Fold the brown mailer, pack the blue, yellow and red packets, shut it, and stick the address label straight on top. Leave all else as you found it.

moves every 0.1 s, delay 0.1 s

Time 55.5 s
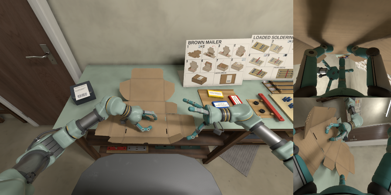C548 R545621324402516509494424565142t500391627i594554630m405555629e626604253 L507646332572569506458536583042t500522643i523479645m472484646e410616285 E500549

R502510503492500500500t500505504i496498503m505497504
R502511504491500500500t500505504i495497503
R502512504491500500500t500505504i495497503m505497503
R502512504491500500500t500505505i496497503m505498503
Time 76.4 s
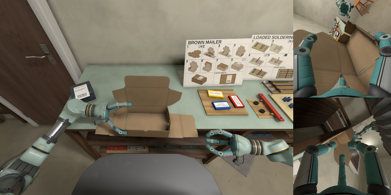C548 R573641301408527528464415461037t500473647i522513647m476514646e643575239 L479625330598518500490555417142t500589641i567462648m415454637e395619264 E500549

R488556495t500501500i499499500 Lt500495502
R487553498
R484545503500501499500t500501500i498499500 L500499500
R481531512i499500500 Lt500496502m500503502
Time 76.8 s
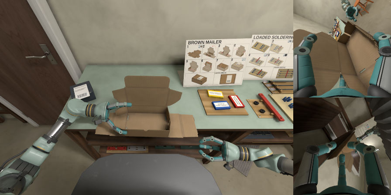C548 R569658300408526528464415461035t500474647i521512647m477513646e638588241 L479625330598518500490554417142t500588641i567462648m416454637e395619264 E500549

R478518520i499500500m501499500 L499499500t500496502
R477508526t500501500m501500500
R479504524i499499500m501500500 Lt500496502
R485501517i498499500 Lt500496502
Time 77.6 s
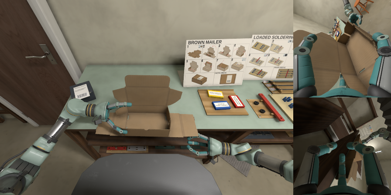C548 R560667310408527529463416461031t500476647i519511647m479512646e630599248 L479625330598518500490555417142t500586643i567462648m415454637e395619264 E500549

Lm501503501
Lt500497501
hold
L498500499e503503500
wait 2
Lm502503502
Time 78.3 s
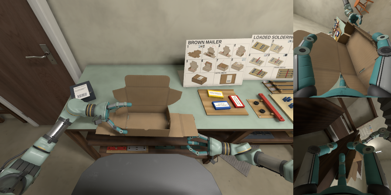C548 R560667310408527529463416461030t500477646i520512647m480511646e630599248 L479625330598518500490555417142t500586643i567462648m415454637e396619264 E500549

hold
hold
R498487500 Lt500500499i501499500m500502500
R496475501
R494464502 Lt500504498i510494495m499500499
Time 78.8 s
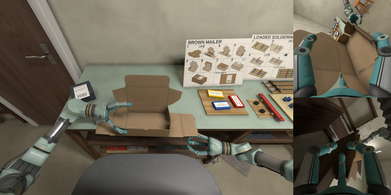C548 R560666310408527529463416461030t500477647i520512647m480511646e631599248 L479625330598518500490554417142t500586642i567461648m415453636e396619264 E500549

R493460502 Lt500503499i512493493
R492458502500499500500 Lt500505498i513493492m498498499
R493460501 Lt500503498i508495494m498498499
R494470501m500501501 Li505497496
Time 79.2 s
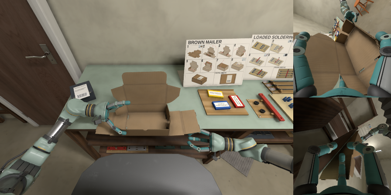C548 R558654311408527529463416461030t500477647i520512647m480511646e635592247 L478625330598518500490554417142t500592639i579454641m411450634e396619264 E500549

Lm500500501
Lt500498502i496502503m503502503
Lt500495504i490506506m509505507
R500498499 Lt500491505i485509508m514508509
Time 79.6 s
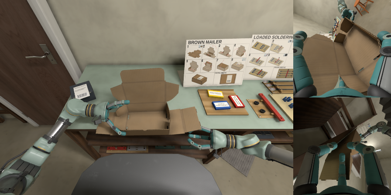C548 R557648311408527528463416461030t500477646i520512647m480512647e637587246 L478625330598518500490554417142t500594638i581453640m410448633e396619264 E500549

Lt500491504i486508506m513509508
Lt500490505i490506505m512509507
Lt500494504i496502503m507507505
Lt500497503i502499501m503504503
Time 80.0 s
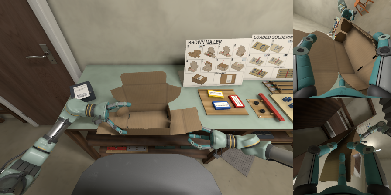C548 R557648311408527528463416461030t500477646i520512647m480512647e637587246 L478625330598518500490554417142t500587643i566462647m418451638e396619264 E500549

Rm500500499 Lt500498501i505497498m501503501
R495490500501499499500 Lt500499501i505497498m500503501
R489476501502497498500 Lt501499500i505497498m500503501
R484463501503495497500 Lt501500500i504498498m500502501
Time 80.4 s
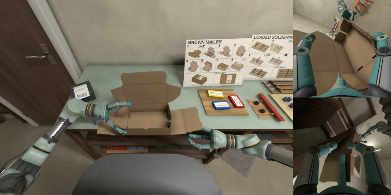C548 R556647311408527528463416461030t500477647i520512647m480511646e637587246 L478625330598518500490554417142t500588643i570459646m417451637e396619264 E500549

R481456501504494496500
R480459504506492495500
R479466509509490494500m500501501 Lt500499501i502499499
R479477515512488492500m500502501e495491527 Lm502503502
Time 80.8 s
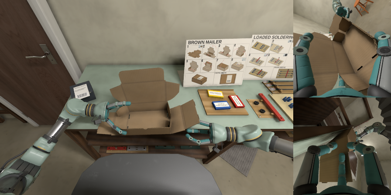C548 R551635312407530523463419454030t500477647i520512647m481510646e639581248 L478625330598518500490554417142t500591642i573458645m414449635e396619264 E500549

R479485519514487491500m499502501 Lt500498501
R479491523516486490500
R479494524517485490500
R478495525518485489500m497501501
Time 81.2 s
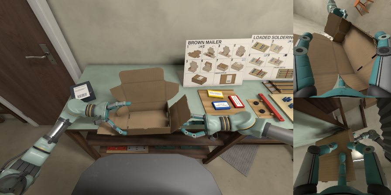C548 R545631318408536515463431437029t500477647i520512647m482511646e637579257 L478625330598518500490554417142t500591642i574457644m414448635e396619264 E500549

R477497525517484489500
R475500524516485488500
R473504522514486487500m496501502
R477510516511489489500
